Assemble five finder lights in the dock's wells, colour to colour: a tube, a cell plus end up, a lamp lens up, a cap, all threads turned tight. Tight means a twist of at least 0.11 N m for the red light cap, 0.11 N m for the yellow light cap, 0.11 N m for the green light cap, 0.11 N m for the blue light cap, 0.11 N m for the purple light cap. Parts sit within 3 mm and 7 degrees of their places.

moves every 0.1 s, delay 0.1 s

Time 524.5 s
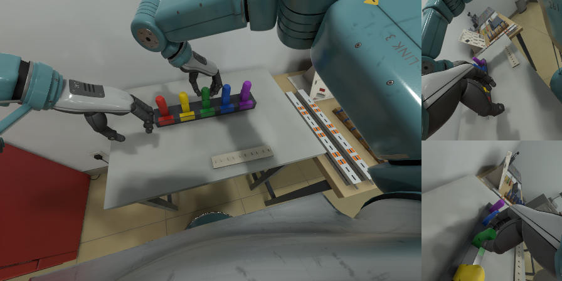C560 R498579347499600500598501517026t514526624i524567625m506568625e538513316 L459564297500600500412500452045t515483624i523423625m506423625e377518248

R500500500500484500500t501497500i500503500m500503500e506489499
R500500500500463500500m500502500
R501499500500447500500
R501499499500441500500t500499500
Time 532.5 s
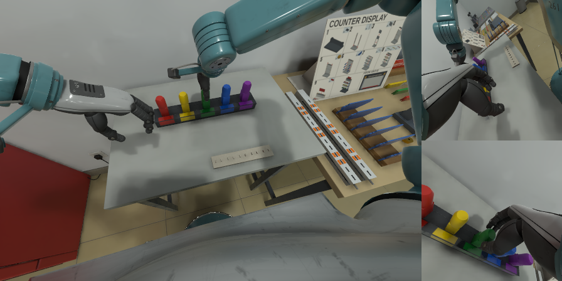C560 R499579346501600499470501595032t514523624i524570625m506571625e574504317 L458564298500600500412500452045t515483624i523423625m506423625e377518248

R500500501500453501500m501500500e531503494
R500501501499457500500
R500499502499461500500t500499500i500501500
R500499501500464501500e514522503
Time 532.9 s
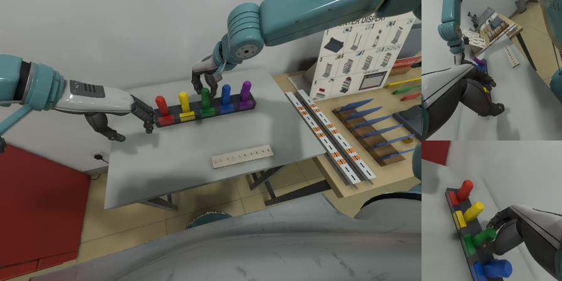C560 R499579347501600499419502559032t515523624i524571625m506571625e584506315 L459564298500600500412500452045t515483624i523423625m506423625e377518248

R500500501500465501500
R500501501500464500500
R500500501500461500500
R500500500500459500500
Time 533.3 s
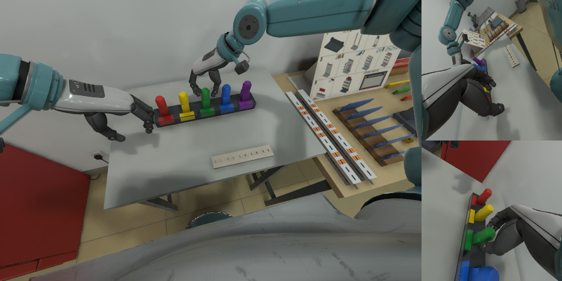C560 R499579347501600499401501511033t515522624i524571625m506571625e586518317 L459564298500600500412500452045t515483624i523423625m506423625e377518248

R500500500500453500500
R500500500500445500500e460520512
R499501500500440500500
R499500500501439500500
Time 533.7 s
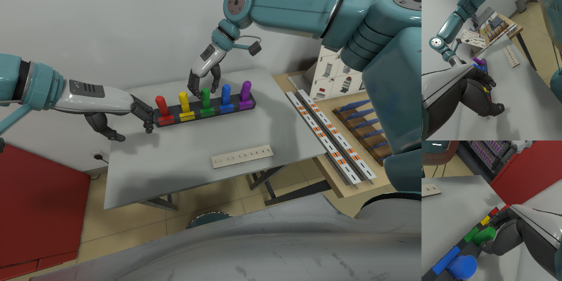C560 R499579347501600500420501441034t515522624i524571625m506571625e572528322 L459564298499600500412500452045t515483624i523423625m506423625e377518248

R499501500501439500500e430504501
R499500500500440500500
R499499500500456499500
R500499499501480498500
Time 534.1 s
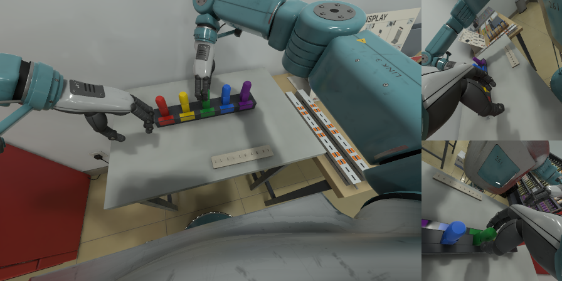C560 R498579347499600499485499401034t515522624i524571625m506571625e545530321 L459564298500600500412500452045t515483624i523423625m506423625e377518248

hold
hold
hold
R500500501500500500500
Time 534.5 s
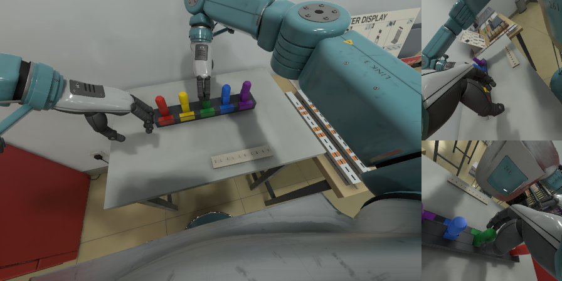C560 R499579347501600501489501401034t515522624i524571625m506571625e544529321 L459564298500600500412500452045t515483624i523423625m506423625e377518248

Rt500501500i500499500m500499500
R500501500t500505500i500495500m500495500
R499501500500501500500
R499500500t500504500i500495500m500495500
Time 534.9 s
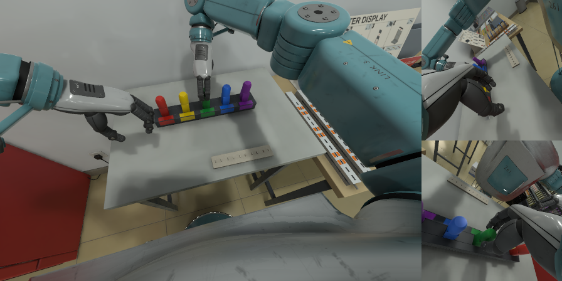C560 R498579347500600500489500401027t515526624i524567625m506567625e544529321 L459564298500600500412500452045t515483624i523423625m506423625e377518248

R499500500500501500500t500499500i500495500m500499500
R500500500500501500500i500495500
R500500500500502500500t500502500i500499500m500498500
R500500500500509500500t501513498i499497499m500494498
